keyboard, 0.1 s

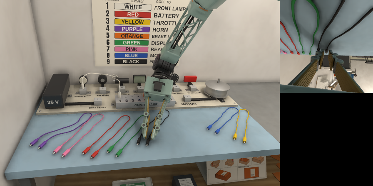R 71 532 629, -18 57 -80, 97 0 -23, 19. Base. Camera 1414, 3 49 87, 100 -6 0

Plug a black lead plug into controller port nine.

> a1 f1 s2
